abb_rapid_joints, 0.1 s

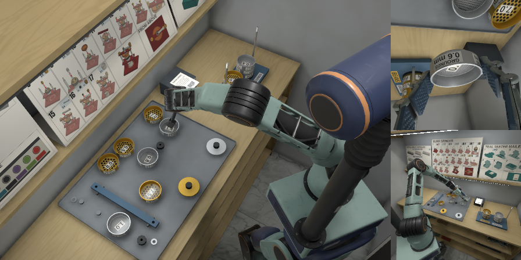R joints -70 48 -36 100 -25 29 96, 559 266 158, 56 -30 -77, 48 88 0, 78. Torso joints 386. Base. Camera -323 571 1252, 55 -22 -81, -37 -93 0
MoveAbsJ [-69.9,48.2,-36.4,99.5,-24.7,29.0,95.7], vmax, fine, tool0;
g_MoveTo 78.4;
Set_torso [386.3];
Set_base [0.0,0.0,0.0];

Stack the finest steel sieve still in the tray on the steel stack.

MoveAbsJ [-69.7,44.3,-38.9,105.8,-26.4,28.5,97.5], vmax, fine, tool0;
g_MoveTo 72.1;
Set_base [-0.1,-0.1,0.0];
